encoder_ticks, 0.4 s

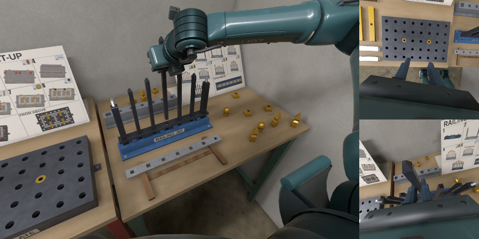R joints 120 51 -111 116 -120 64 74, 558 -207 291, 77 0 -64, 0 -100 0, 12. L joints 147 68 -120 125 -74 85 43, 387 272 313, 33 -6 -94, -17 -99 0, 45. Torso joints 351. Base. Head -27 41. Camera 105 -38 507, 67 -34 -66, -45 -89 0
3412,2630,787,3366,682,2781,2890,12,3724,2826,686,3469,1207,3014,2539,45,351,0,0,2048,1746,2517

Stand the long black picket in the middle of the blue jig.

3395,2632,783,3373,658,2775,2905,0,3724,2826,686,3469,1207,3014,2540,45,352,0,0,2048,1746,2517
